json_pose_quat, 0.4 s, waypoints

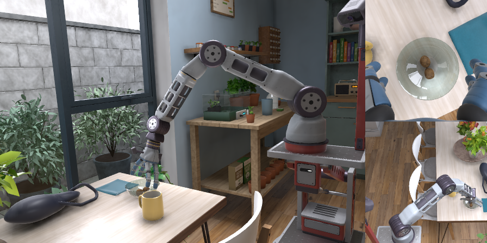R 678 -569 67, 33 -15 -93, -42 -91 0, 126, tips 18 -94 133, 18 91 135, -18 91 135, -18 -91 135. Camera 1528 298 513, -79 -59 -16, -59 81 -5
{"arm": {"position": [0.678, -0.569, 0.067], "rotation": [0.039, 0.959, -0.213, 0.182], "gripper": 0.126, "thumb": [0.018, -0.094, 0.133], "index": [0.018, 0.091, 0.135], "middle": [-0.018, 0.091, 0.135], "ring": [-0.018, -0.091, 0.135]}}

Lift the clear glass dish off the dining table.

{"arm": {"position": [0.681, -0.570, 0.036], "rotation": [0.040, 0.959, -0.212, 0.182], "thumb": [0.018, -0.086, 0.139], "index": [0.018, 0.083, 0.141], "middle": [-0.018, 0.083, 0.141], "ring": [-0.018, -0.083, 0.141]}}
